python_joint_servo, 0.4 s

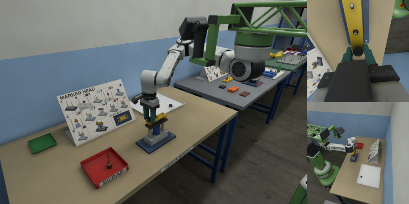R joints 2 98 -107 128 86 -72 -157, 601 336 975, 0 0 -100, -97 -22 0, 36. Torso joints 462. Base. Camera -83 773 1484, 74 -50 -45, -56 -83 0
arm.servo_j([0.034, 1.712, -1.865, 2.238, 1.500, -1.256, -2.742])
arm.gripper.move(0.036)
torso.move(0.462)
base.move(0.000, 0.000, 0.000)

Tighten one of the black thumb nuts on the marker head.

arm.servo_j([0.035, 1.710, -1.861, 2.237, 1.501, -1.260, -2.687])
arm.gripper.move(0.000)
